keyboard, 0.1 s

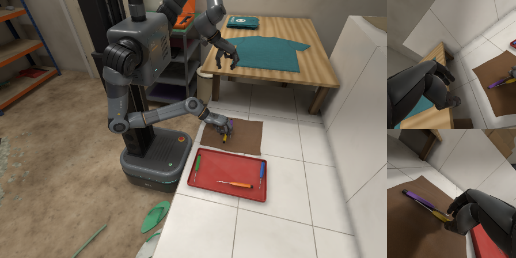R 138 732 741, 32 94 -11, 89 -34 -29, 19, tips 17 29 124, 25 65 125, 6 65 125, -13 40 66. L 146 471 928, 2 100 9, -100 2 8, 42, tips 17 -18 124, 26 -76 125, 6 -76 124, -13 -40 67. Base. Camera 770, -2 69 72, 100 2 0

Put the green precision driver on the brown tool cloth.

R> a9 r5 s12 j1 middle 0 -1 0 ring 0 0 1
